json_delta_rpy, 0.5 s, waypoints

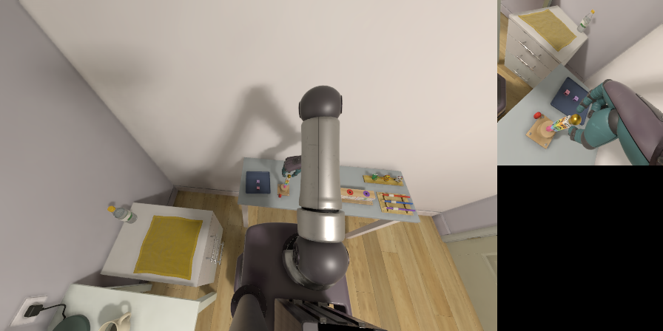R 461 -10 188, 1 0 -100, -10 100 0, 15, tips 15 26 124, 15 67 126, 6 44 74, -10 40 66, -21 39 60. Base. Head 5 59. Camera 11 159 998, 52 5 -85, 9 -100 0

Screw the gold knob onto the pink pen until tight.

{"arm": {"position": {"x": -1.0, "y": -1.8, "z": -0.2}, "rotation": {"roll": 0.0, "pitch": 0.9, "yaw": 62.2}, "grip": 0.13, "thumb": {"thumb_x": -0.1, "thumb_y": 2.6, "thumb_z": 0.0}, "index": {"index_x": -0.1, "index_y": -3.2, "index_z": 0.0}, "middle": {"middle_x": 0.0, "middle_y": 0.1, "middle_z": 0.1}, "ring": {"ring_x": 0.0, "ring_y": -0.1, "ring_z": -0.4}, "little": {"little_x": 0.3, "little_y": 0.0, "little_z": 0.0}}}
